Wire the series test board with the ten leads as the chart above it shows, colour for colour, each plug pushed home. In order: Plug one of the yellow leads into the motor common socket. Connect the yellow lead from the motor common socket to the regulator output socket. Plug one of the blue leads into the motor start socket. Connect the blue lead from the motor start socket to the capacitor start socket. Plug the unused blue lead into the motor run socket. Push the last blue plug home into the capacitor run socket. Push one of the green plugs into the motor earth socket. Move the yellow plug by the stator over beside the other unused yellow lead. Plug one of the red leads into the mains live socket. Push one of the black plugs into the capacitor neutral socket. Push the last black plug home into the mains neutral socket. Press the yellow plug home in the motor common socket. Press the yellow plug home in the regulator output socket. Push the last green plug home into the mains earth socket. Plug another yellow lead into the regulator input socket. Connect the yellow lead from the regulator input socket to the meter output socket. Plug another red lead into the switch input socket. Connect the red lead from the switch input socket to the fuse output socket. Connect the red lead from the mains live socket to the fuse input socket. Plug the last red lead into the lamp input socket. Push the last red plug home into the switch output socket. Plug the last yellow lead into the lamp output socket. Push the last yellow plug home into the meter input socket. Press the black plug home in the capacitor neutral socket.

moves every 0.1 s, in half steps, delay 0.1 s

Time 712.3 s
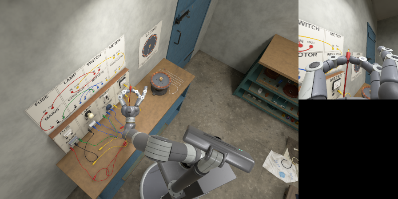C558 R490754422495457590600500505005t500484658i530594676m500512661r470594676e529704313

R491448488503498501500t500514491m500477483e544466515
R494448491t500515490m500475481e545466517
R495450493
R493452492
R493456492t500514491m500477483
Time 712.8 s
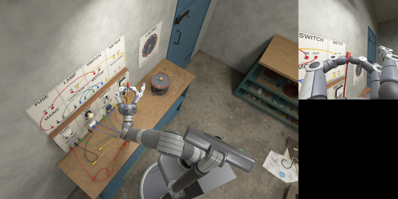C558 R487740418494456590600500507005t500484658i530594676m500512661r470594676e541695316

R496468495500500500500t500512492i500499501m500479485
R499482498t500509494i500498501m500483489r500498501
R499492498t500507496m500487492
Ri500499500r500499500
Ri500501500r500501500
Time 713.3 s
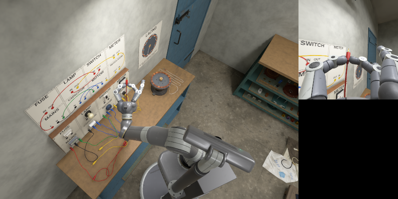C558 R486733417494456590600500507005t500484658i530593677m500512661r470593677e548691318

hold
hold
hold
hold
hold
